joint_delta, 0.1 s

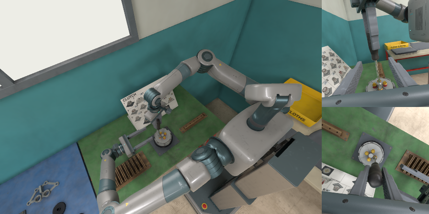R joints 114 -19 -95 81 114 -81 79, 427 269 269, 0 0 -100, -30 95 0, 33. L joints 41 84 -63 101 -6 76 -110, 430 349 231, -5 -100 -3, -100 5 0, 70. Torso joints 712. Base. Camera -1 473 1065, 53 -30 -80, -57 -82 -8

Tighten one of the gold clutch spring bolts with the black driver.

R496500504498496495473467 B500500500
